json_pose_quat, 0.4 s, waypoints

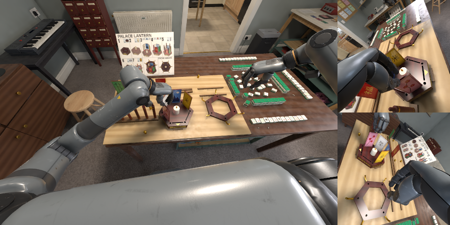R 452 -443 267, 1 0 -100, 57 82 1, 11, tips 17 33 123, 25 60 125, 6 60 124, -13 40 67. L 460 -44 196, 2 -5 -100, -41 91 -5, 10, tips 17 -34 123, 25 -60 124, 6 -60 124, -13 -40 66. Base. Head -8 58. Camera 118 -10 645, 53 -8 -84, -14 -99 0
{"right": {"position": [0.452, -0.443, 0.267], "rotation": [0.007, 0.297, 0.955, 0.002], "gripper": 0.011, "thumb": [0.017, 0.033, 0.123], "index": [0.025, 0.060, 0.125], "middle": [0.006, 0.060, 0.124], "ring": [-0.013, 0.040, 0.067]}, "left": {"position": [0.460, -0.044, 0.196], "rotation": [0.003, -0.210, 0.977, -0.025], "gripper": 0.010, "thumb": [0.017, -0.034, 0.123], "index": [0.025, -0.060, 0.124], "middle": [0.006, -0.060, 0.124], "ring": [-0.013, -0.040, 0.066]}, "base": [0.000, 0.000, 0.000], "head": [-0.145, 1.006]}

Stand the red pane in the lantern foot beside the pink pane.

{"right": {"rotation": [0.004, 0.292, 0.956, 0.001], "gripper": 0.010, "index": [0.024, 0.060, 0.125]}, "left": {"position": [0.531, -0.045, 0.196], "rotation": [0.001, -0.356, 0.934, -0.016], "gripper": 0.017, "thumb": [0.017, -0.030, 0.123], "index": [0.025, -0.063, 0.124], "middle": [0.006, -0.063, 0.124], "ring": [-0.013, -0.040, 0.067]}, "base": [-0.001, 0.000, 0.000]}
